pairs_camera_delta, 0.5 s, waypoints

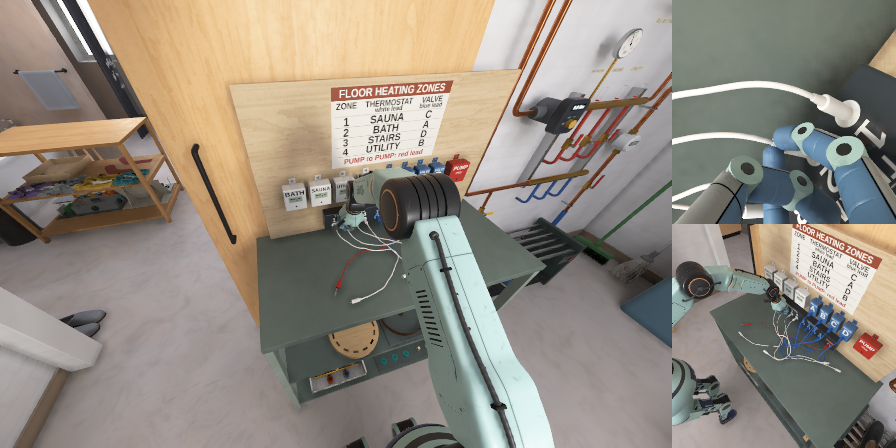R 47 14 927, -10 46 88, -27 -87 42, 15, tips 0 27 100, 8 -5 144, -8 -4 143. Base. Camera 685, 0 -75 -66

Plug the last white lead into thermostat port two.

position x=-5 y=-13 z=+10 rotation rx=+0.3 ry=+0.0 rz=+0.1 grip=-11 thumb thumb_x=+0 thumb_y=+1 thumb_z=+1 index index_x=-10 index_y=+7 index_z=-2 middle middle_x=+8 middle_y=+6 middle_z=-2 | base forward=+0 left=+0 turn_left=+0.0
